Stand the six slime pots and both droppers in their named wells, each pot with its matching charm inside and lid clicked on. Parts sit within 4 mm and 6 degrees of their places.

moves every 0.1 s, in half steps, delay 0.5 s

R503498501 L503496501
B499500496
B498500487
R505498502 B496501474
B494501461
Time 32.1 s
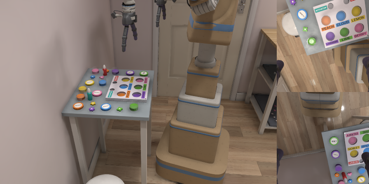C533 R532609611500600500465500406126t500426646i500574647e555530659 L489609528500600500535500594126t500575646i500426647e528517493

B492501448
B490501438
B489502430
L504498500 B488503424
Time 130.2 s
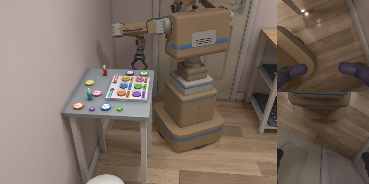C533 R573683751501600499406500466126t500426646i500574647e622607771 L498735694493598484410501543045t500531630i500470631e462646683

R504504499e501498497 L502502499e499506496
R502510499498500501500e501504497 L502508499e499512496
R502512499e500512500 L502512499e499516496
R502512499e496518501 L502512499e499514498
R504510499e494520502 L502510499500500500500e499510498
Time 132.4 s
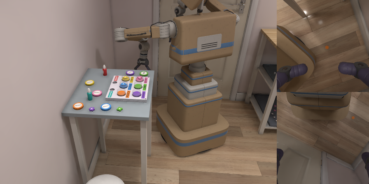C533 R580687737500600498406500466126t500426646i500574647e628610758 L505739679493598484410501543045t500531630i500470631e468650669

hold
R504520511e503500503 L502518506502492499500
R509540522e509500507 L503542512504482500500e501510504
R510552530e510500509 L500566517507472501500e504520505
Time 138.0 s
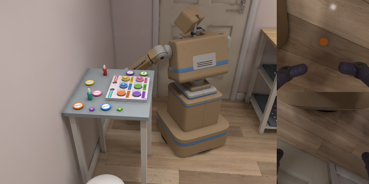C533 R585773760501600497406500466126t500426646i500574647e631689780 L504843695500600499406500466045t500531630i500470631e478730667

R500534500e494540511 L499534503e498546494
R500528500e494538511 L499528503e495542493
R502520499e497528508 L499520503e498532494
R503510501503500501500e497514503 L499510503503500501500e502520495
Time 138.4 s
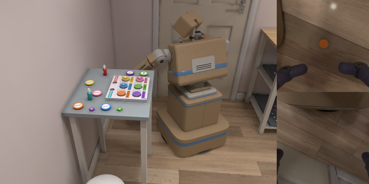C533 R585781759501600497406500466126t500426646i500574647e630698782 L504851695500600499406500466045t500531630i500470631e478739666

L500502504e505510496
R502500499
hold
hold
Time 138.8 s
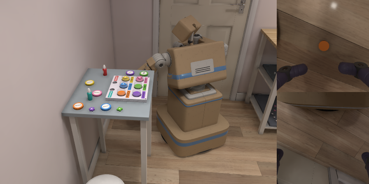C533 R585789760501600497406500466126t500426646i500574647e629707784 L504859695500600499406500466045t500531630i500470631e477749665

L501508497508498503500
L501520497516498507500
L501530497525496509500
L502536499531496513500
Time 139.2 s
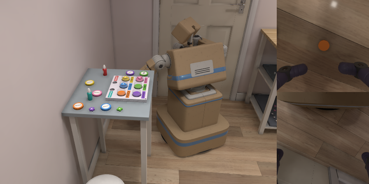C533 R585790760500600498406500466126t500426646i500574647e629708785 L504861696500600500406500466045t500531630i500470631e477751663

L499538498534494514500
L497538497536494516500
L497540497536494516500
L499540496536496516500
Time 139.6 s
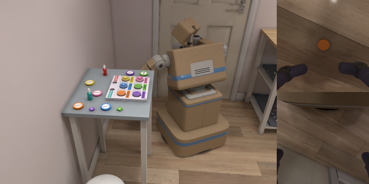C533 R585790760500600498406500466126t500426646i500574647e629708784 L504864696497600507406500465045t500531630i500470631e478751661

L499540498536496516500
L499536498535496516500
L501530497529496512500
L503520497521496509500
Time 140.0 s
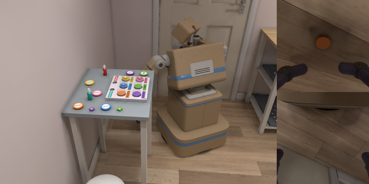C533 R585790760500600498406500466126t500426646i500574647e629708785 L503872696487595529408500462045t500531630i500470631e485757655

L501508497511498506500
hold
hold
L500498500
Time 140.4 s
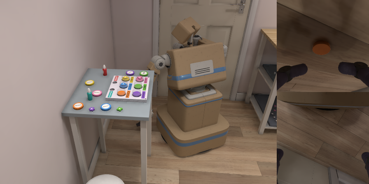C533 R585790760500600498406500466126t500426646i500574647e629708785 L502880696477583550409500459045t500531630i500470631e500768653

L500500500
L501512502
L501522502
L503522501
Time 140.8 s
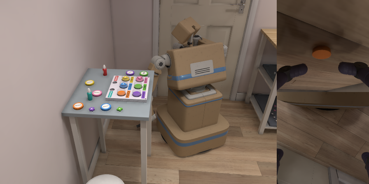C533 R585790760500600498406500466126t500426646i500574647e629708784 L502882696474579556409500458045t500531630i500470631e511773653

L502518499
L500512500
L500506500
hold
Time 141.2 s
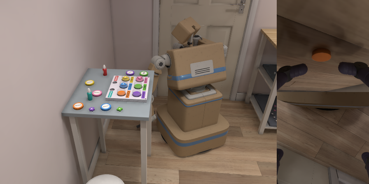C533 R585790760500600498406500466126t500426646i500574647e629708784 L503884697474579556409500458045t500531630i500470631e512774654

hold
hold
Lt500493501i500505501
hold
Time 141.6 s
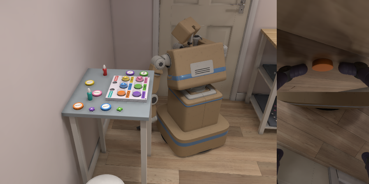C533 R585790760500600498406500466126t500426646i500574647e629708784 L503888697474579556409500458045t500531630i500469630e521777658

Lt500494500
Lt500497500i500505500
hold
Lt500503500i500505500
hold
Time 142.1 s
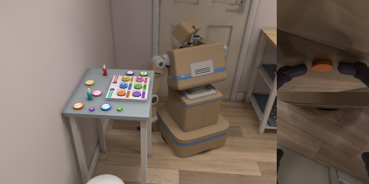C533 R585790760500600498406500466126t500426646i500574647e629708784 L503888697474579556409500458040t500527630i500470630e521778658

hold
Li500505501
Lt500499500i500502500
Lt500497500i500506499
Lt500496499i500506498
hold
L501498497500500500500t500498499i500504499
Lt500498500
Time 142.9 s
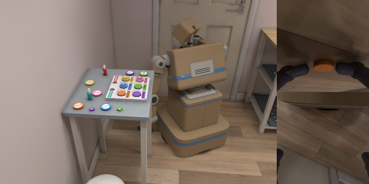C533 R585790760500600498406500466126t500426646i500574647e629708784 L503888697474579556409500458038t500527629i500472630e522778658

L502498499t500498500i500503500
Lt500497500i500504500
hold
Lt500497500
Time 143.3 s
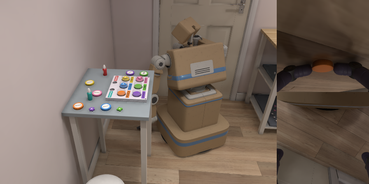C533 R585790760500600498406500466126t500426646i500574647e629708784 L502888697474579556409499458030t500523629i500477629e522778658

Li500505499
hold
L501494502
L500488500
L500478500i500504499
L497468499t500498500i500502500
L498454501i500501500
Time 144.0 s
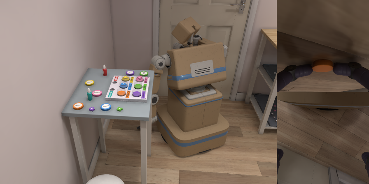C533 R585790760500600498406500466126t500426646i500574647e629708784 L502888696474579556409500458028t500522629i500478629e522778658

L500440500
L494432500496508501500i500502499e415452482
L485428500488520503500
L476426499483530505500t500498499i500504499
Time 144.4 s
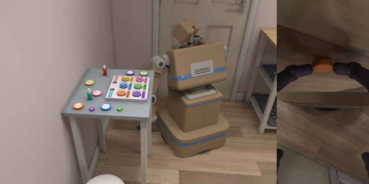C533 R585790760500600498406500466126t500426646i500574647e629708784 L503886696474579556409500458028t500522630i500478630e517776656

L476428499480532504500t500497498i500505498
L474426500478534504500
L475426501478534504500i500506498
L475428501478534504500t500497499
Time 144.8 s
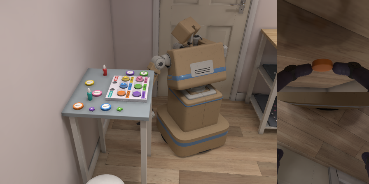C533 R585790760500600498406500466126t500426646i500574647e629708784 L502874696475580554408498461029t500522630i500477630e503769651

L475428501478534504500t500496499
L474426500478534504500
L474428500478534504500
L475428501478534504500
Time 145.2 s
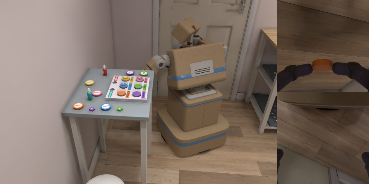C533 R585790760500600498406500466126t500426646i500574647e629708784 L497860696484587546402490484028t500522629i500478630e483753651

L477430501478532504500
L476430499478532504500
L474428500478534504500
L474428500478534504500
